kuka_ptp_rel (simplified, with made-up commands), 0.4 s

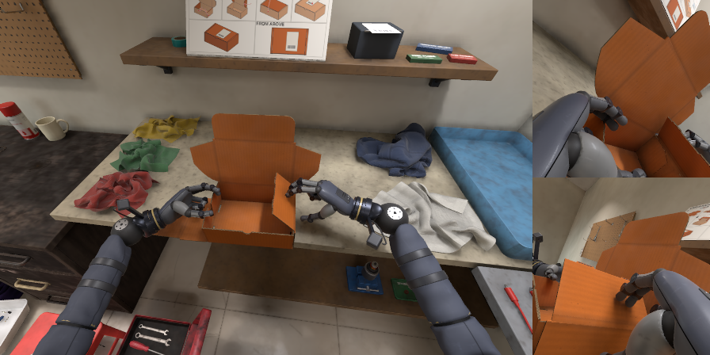R joints 23 22 -24 90 107 -52 -57, 532 -18 911, 7 79 -61, 39 54 75, 65, tips 15 6 124, 24 86 125, 6 87 125, -10 41 66, -21 39 59. L joints 2 27 4 89 119 -56 -3, 514 215 905, 2 -100 -2, -100 -2 -10, 57, tips 18 -12 125, 24 -84 125, 7 -85 125, -10 -40 65, -21 -39 59. Torso joints 678. Base. Head 8 44. Camera 131 11 1393, 71 10 -69, 14 -99 0

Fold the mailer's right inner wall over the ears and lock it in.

R: PTP_REL {A1 11.07, A2 4.95, A3 -14.60, A4 7.98, A5 -26.32, A6 1.28, A7 26.91}
R: GRIP(64.2)
R: SET_thumb({thumb_x 0.0, thumb_y 1.1, thumb_z 0.0})
R: SET_index({index_x 0.6, index_y -1.9, index_z -0.1})
R: SET_middle({middle_x -0.2, middle_y -1.8, middle_z -0.4})
L: PTP_REL {A1 0.06, A2 0.00, A3 -0.03, A4 -0.08, A5 -0.01, A6 -0.01, A7 0.01}
L: GRIP(58.0)
